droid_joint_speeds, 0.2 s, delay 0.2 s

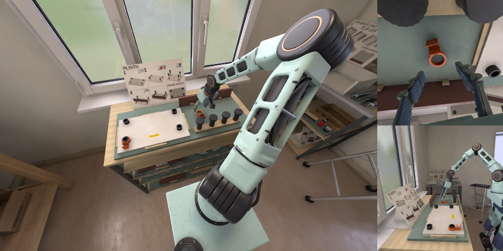R joints 59 42 48 111 -44 25 2, 556 -145 90, 36 8 -93, -22 98 0, 76. Torso joints 426. Base. Head -17 52. Camera -8 113 676, 59 -18 -79, -30 -95 0

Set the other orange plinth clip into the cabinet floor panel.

[-0.09, 0.04, -0.12, 0.01, -0.06, -0.09, 0.07, 0.52, 0.000, 0.000, 0.000, 0.00, 0.00, 0.00]
